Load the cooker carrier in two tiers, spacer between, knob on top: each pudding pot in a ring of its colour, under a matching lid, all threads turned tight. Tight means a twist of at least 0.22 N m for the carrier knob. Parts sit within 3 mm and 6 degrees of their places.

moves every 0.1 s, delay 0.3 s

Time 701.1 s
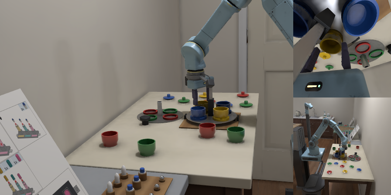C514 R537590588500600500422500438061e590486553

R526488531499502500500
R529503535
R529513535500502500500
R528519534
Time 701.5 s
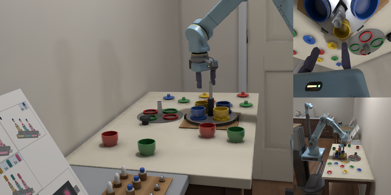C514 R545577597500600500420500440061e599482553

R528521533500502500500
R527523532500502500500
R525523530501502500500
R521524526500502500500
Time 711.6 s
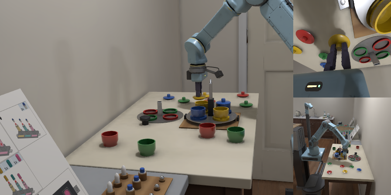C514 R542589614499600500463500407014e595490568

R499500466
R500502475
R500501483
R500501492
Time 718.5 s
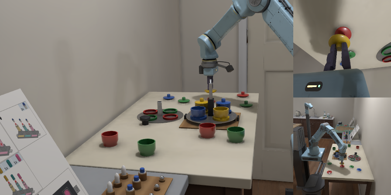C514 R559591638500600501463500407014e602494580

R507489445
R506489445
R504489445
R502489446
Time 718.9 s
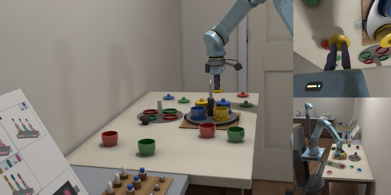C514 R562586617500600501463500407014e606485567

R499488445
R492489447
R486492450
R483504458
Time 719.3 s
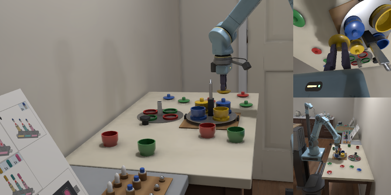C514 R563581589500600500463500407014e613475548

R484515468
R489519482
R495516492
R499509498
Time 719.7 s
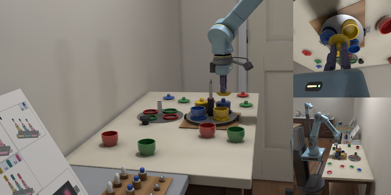C514 R557580569500600500463500407014e611474542

hold
hold
hold
R499503500499500498500
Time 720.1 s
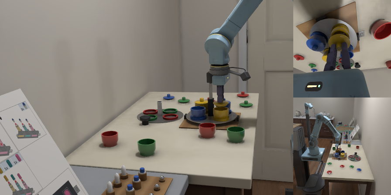C514 R555586566500600500463500407014e608476543

R499507500498500496500
R499510500
R500509500499500499500
R500507500
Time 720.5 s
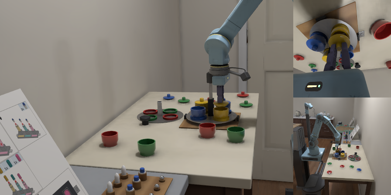C514 R555586566502600499463500407014e606476544

R500505500
R500502500
hold
hold
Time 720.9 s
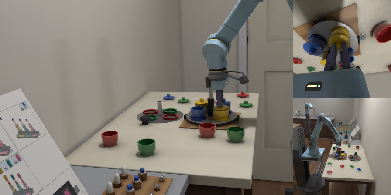C514 R555590566504600497463499407014e604478546

R500501500
R500501500500500500510
R500501500500500499509
hold
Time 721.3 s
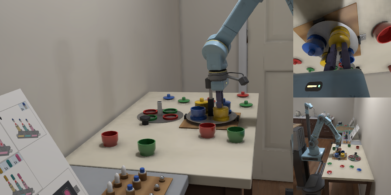C514 R555590566504600498463499407014e604478546

R500500500500500500500
R500495500
R499486499500499500500
R501477504500498501500
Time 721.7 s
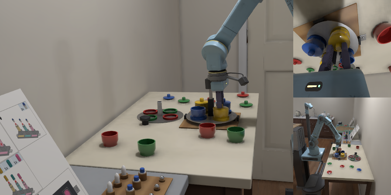C514 R555591566504600498463499407023e603478546

R504470515500498501500
R508475529500498500500
R510489541500497500500
R503502548500497500504
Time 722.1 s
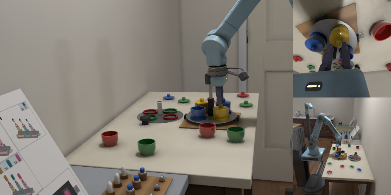C514 R555583567503600498464499407023e609475543

R490509548500498501500
R478512545501498501500
R471512542501498500500
R466513540501498500500
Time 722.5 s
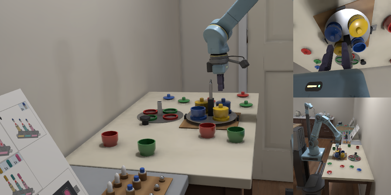C514 R557579585503600498468499405025e607478551

R464513538501498501500
R463512536500498501500
R461512535500498501500
R461513534501498501500
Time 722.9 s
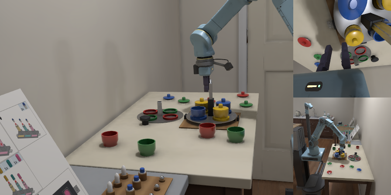C514 R544585604503600499471500404027e595488565

R460512533501498501500
R460512533501498501500
R460512532501498501500
R462510529500498501500
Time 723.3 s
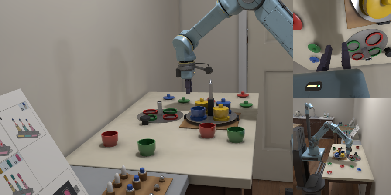C514 R528590619502600499474500403027e583503576

R466510526500498501500
R471509522
R479506516501499501500
R486504509501498501500
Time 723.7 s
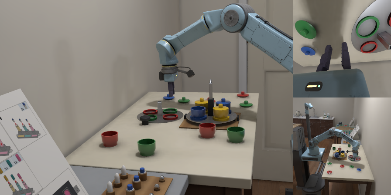C514 R514595632501600499477500403027e574518583

R493501504
hold
R500500500
hold
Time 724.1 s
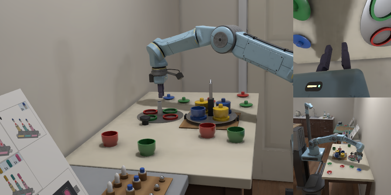C514 R504598639500600500480500402027e566535587

B500497500
B500488500
B500473500
B500460500
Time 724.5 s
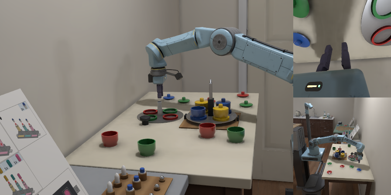C514 R504598639500600500480501402027e567535588

B500451500
B500450500
B500456500
B500468499
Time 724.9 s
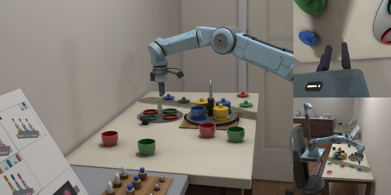C514 R508598652500600501480501402027e571535603

B500485500
hold
hold
hold
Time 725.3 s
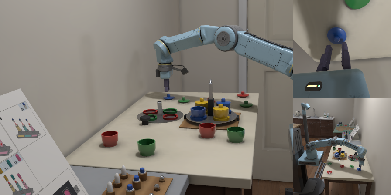C514 R513598668500600500480500402027e575535616

hold
hold
R503502499
R505505498
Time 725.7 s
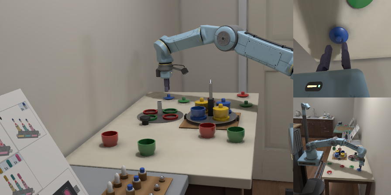C514 R512598668500600500480500402027e575535616

R504510499
R501515500
R500514501
R500508500
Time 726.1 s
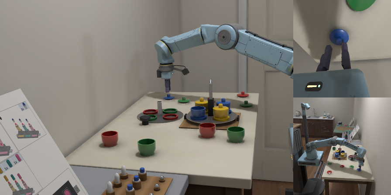C514 R514599668500600500480501402027e576533616

hold
hold
hold
R500500500500500500473
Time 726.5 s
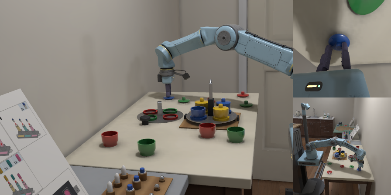C514 R514604668500600501480501402027e576535617

hold
hold
hold
hold
hold
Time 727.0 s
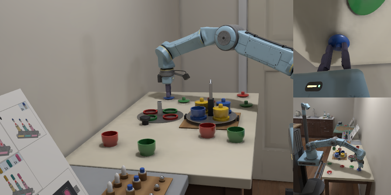C514 R514604668500600500480501402015e576535617

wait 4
R500501499
hold
hold
hold
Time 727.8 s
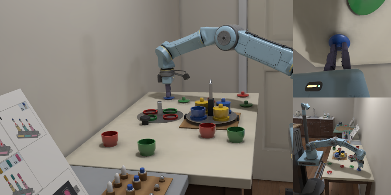C514 R514604668500600501480501402014e576534617

R501495495
R502490489
R505485478
R509485466
R511484457
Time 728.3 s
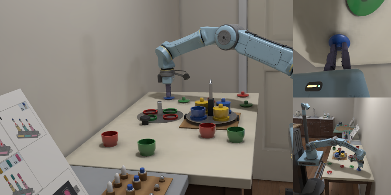C514 R514603666500600500480500402014e577531615

R512485453
R512486452
R512486451
R512486452
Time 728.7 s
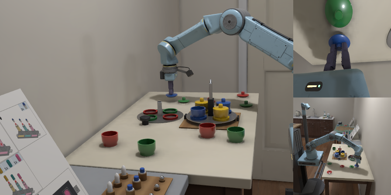C514 R518596651500600501480501402014e581513605

R512487452
R512487451
R512488451
R512489452
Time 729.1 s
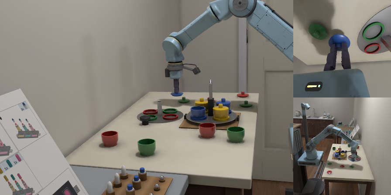C514 R523590629500600501480501402014e587498593

R512489451
R512489451
R512491451
R512493451
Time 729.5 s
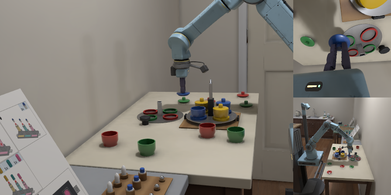C514 R528585608500600500480500402014e593489580

R512496451
R511501455
R509505462
R506509475
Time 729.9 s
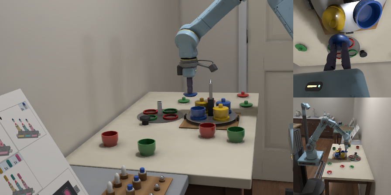C514 R532582588500600500480500402014e598484572

R503511488
R500508497
hold
hold
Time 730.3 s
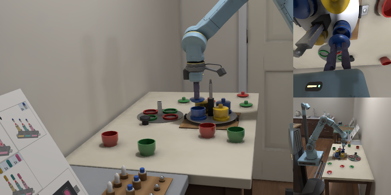C514 R536584571500600500480500402014e599482565

R500503499
R500507498
R500510499
R500510500
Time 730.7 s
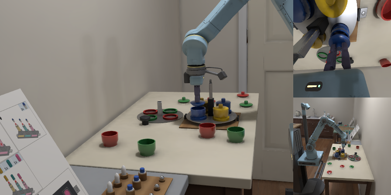C514 R536586571500600500480500402014e599482565

R500508500
R500505500
R500502500
hold
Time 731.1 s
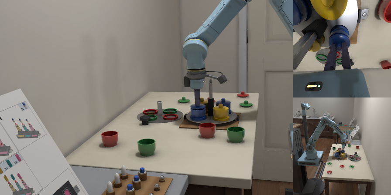C514 R536589571500600500480500402014e597483565

hold
R500501500500500500510
R500501500500500500509
hold
hold
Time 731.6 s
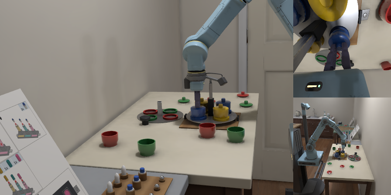C514 R536591570500600500480500402014e596483565

R500495499
R500486498500498500500
R491482505500497500500
R477485519500496500500
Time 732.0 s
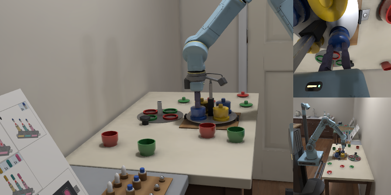C514 R536591570500600500480500402023e596483565

R465492529500496500500
R460496533500496500500
R459500535500496500513
R459502535500496500500
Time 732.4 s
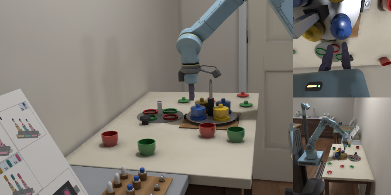C514 R527584577500600500485500401023e594485568

R461504534500496500500
R464507530500496501500
R473510523500497501500
R484511513500497501500
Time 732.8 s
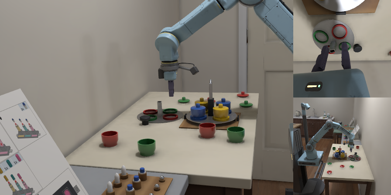C514 R510584593501600500492500400036e581496577

R492509506
R497505502500499500500
hold
hold
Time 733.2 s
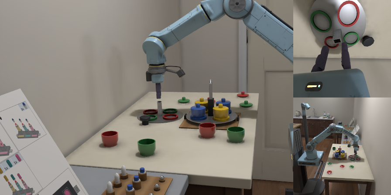C514 R502589600500600500496500400036e575504581

hold
R502502499
R503506499
R502515499
R500523500
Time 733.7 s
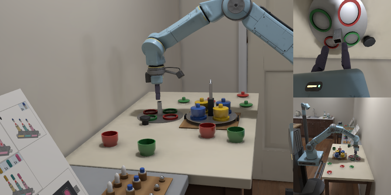C514 R501589600500600500496500400036e575505582

R500522500
R500517500
R500511500
R500507500
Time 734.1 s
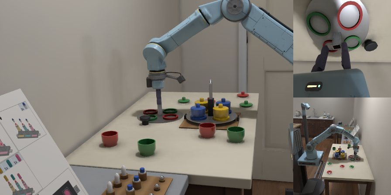C514 R502597600500600500496500400036e573507583

R500503500
R500501500
hold
R500500500500500500464
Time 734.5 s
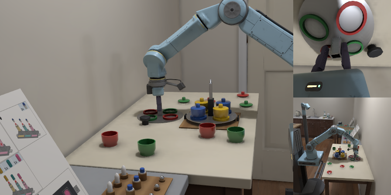C514 R502601600500600500496500400036e572509583

hold
hold
hold
hold
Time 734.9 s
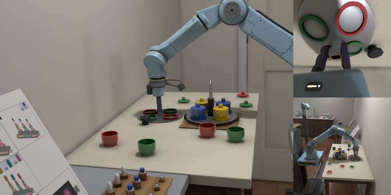C514 R502601600500600500496500400033e572509583

hold
hold
hold
R501492501
